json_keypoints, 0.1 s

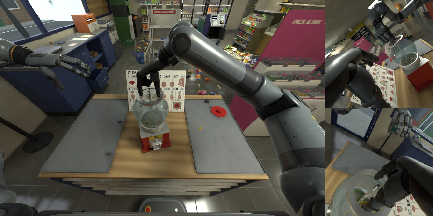R 484 56 354, -11 4 -99, 22 98 1, 39, tips 19 5 126, 26 77 128, 6 44 75, -13 40 67. L 520 361 383, 8 -40 -91, -19 90 -40, 96, tips 17 18 119, 30 -111 122, 6 -112 122, -18 -112 118. Base. Head 0 46. Camera 131 0 625, 70 0 -72, 0 -100 0
{"right": {"points": [496.8, 51.1, 473.3, 477.4, 26.9, 353.7, 490.2, 84.1, 354.4], "thumb": [18.9, 5.1, 126.3], "index": [26.2, 77.0, 128.5], "middle": [5.6, 43.5, 75.1], "ring": [-13.1, 40.3, 66.9]}, "left": {"points": [510.3, 408.6, 492.5, 509.4, 413.0, 359.3, 531.0, 309.1, 406.2], "thumb": [16.8, 18.1, 118.6], "index": [29.6, -110.7, 121.6], "middle": [5.6, -111.6, 121.9], "ring": [-18.5, -111.8, 118.2]}, "base": [0.0, 0.0, 0.000], "head": [0.000, 0.802]}

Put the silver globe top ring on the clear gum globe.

{"right": {"points": [496.8, 51.1, 473.5, 471.0, -1.1, 353.6, 496.3, 112.1, 355.0], "thumb": [14.9, -40.9, 105.3], "index": [31.7, 132.3, 107.4], "middle": [5.6, 43.5, 74.3], "ring": [-13.1, 40.8, 66.6]}, "left": {"points": [510.1, 408.5, 492.6, 509.2, 412.9, 359.4, 530.9, 309.0, 406.3], "thumb": [16.6, 18.9, 118.8], "index": [29.5, -112.5, 120.6], "middle": [5.6, -111.4, 121.9], "ring": [-18.2, -112.1, 118.1]}}
